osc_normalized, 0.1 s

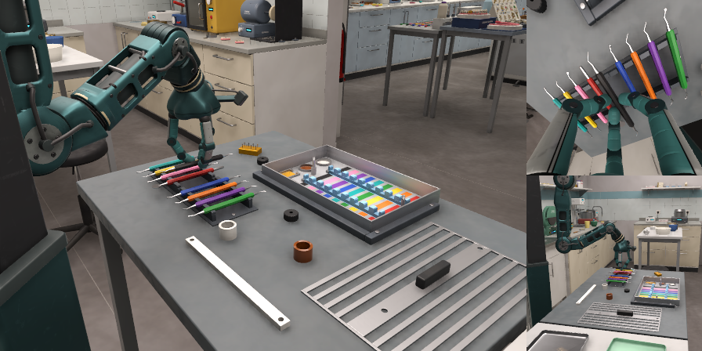R 351 -114 70, 1 0 -100, -98 21 -1, 13, tips 0 -14 152, 14 8 153, -12 7 151. Base. Camera -418 -412 402, 89 19 -42, 20 -98 -2

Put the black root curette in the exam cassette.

[0.046, -0.112, 0.025, -0.005, 0.003, -0.014, 1.00, 0.000, 0.000, 0.000, 0.000, 0.000, 0.000, 0.000, 0.000, 0.000, 0.000, 0.000, 0.000]
